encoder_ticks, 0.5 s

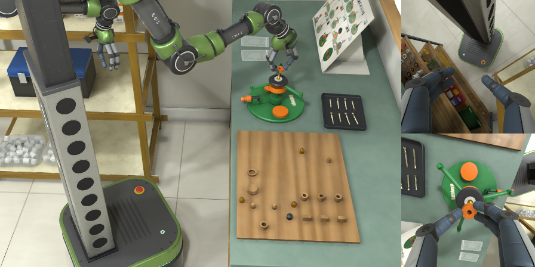R joints -5 17 83 -15 -63 -157, 638 -194 1021, 0 0 -100, -96 27 0, 18, tips 0 -18 145, 12 17 146, -12 17 146. L joints -6 -48 128 -15 -95 -74, 117 189 961, -9 -39 -92, -24 90 -36, 49, tips 0 34 146, 12 -32 146, -12 -33 147. Torso joints 825. Base. Camera -291 -1390 2118, 33 64 -69, 89 -46 -1
1987,2244,2994,1876,1331,266,18,0,-18,145,12,17,146,-12,17,146,1975,1497,3505,1881,969,1212,49,0,34,146,12,-32,146,-12,-33,147,825,0,0,2048

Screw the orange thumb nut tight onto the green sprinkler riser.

1989,2262,2965,1879,1309,258,3,0,-8,142,12,9,144,-12,10,144,1976,1497,3505,1881,969,1211,50,0,34,146,12,-33,146,-12,-33,147,825,0,0,2048
